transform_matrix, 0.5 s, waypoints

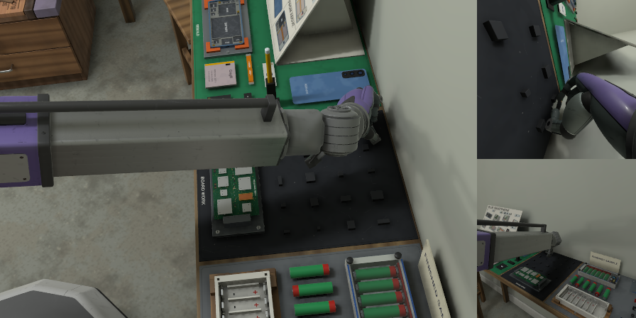R 933 32 0, 62 -4 -79, 11 99 4, 4, tips 17 30 103, 18 64 104, 6 34 81, -8 30 74, -17 31 65. Base. Camera 553 -608 908, 10 58 -81, 95 -30 -10
matrix: -0.780 0.105 0.617 0.933 0.105 0.994 -0.037 0.032 -0.618 0.036 -0.786 0.000; gripper: 0.004; thumb: 0.017 0.030 0.103; index: 0.018 0.064 0.104; middle: 0.006 0.034 0.081; ring: -0.008 0.030 0.074; little: -0.017 0.031 0.065
base: 0.000 0.000 0.000

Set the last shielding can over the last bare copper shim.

matrix: -0.777 0.135 0.615 0.931 0.127 0.990 -0.057 0.031 -0.617 0.034 -0.786 0.021; gripper: 0.000; thumb: 0.018 0.032 0.103; index: 0.019 0.061 0.103; middle: 0.006 0.032 0.076; ring: -0.008 0.029 0.068; little: -0.017 0.031 0.062
